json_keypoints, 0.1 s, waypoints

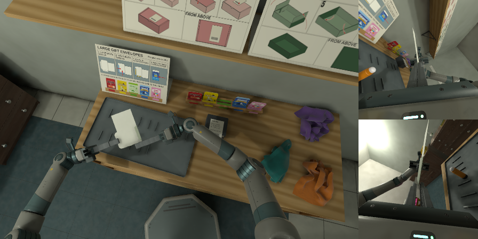R 521 160 217, -23 97 -11, 34 -3 -94, 12. L 550 259 225, 22 -97 11, -34 3 94, 0. Base. Camera 283 6 1131, 35 -5 -93, -12 -99 1
{"right": {"points": [548.3, 44.1, 230.5, 515.9, 160.7, 231.9, 526.6, 159.7, 202.2]}, "left": {"points": [523.6, 374.8, 211.7, 546.9, 258.8, 234.3, 553.6, 258.2, 215.5]}, "base": [0.0, 0.0, 0.000]}

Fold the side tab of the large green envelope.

{"right": {"points": [557.2, 46.1, 230.1, 524.9, 162.7, 232.7, 535.6, 162.1, 203.1]}, "left": {"points": [523.5, 374.2, 211.4, 546.7, 258.3, 234.3, 553.4, 257.7, 215.4]}}
